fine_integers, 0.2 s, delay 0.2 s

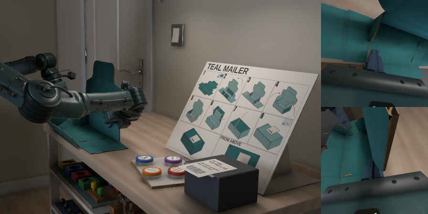R 579 -101 900, 1 85 -52, 100 -1 1, 2. L 489 100 901, 26 -25 -93, 0 -97 26, 0. Base. Camera 43 -1301 1204, 51 84 -18, 86 -52 1
57912,-10074,90033,-16139,-15985,-9080,224,48948,10045,90076,28562,554,3796,0,0,0,0

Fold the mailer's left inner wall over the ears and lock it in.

57872,-10026,89838,-16167,-16004,-9092,0,47817,15893,91778,27663,1085,7814,20,-4,-2,0
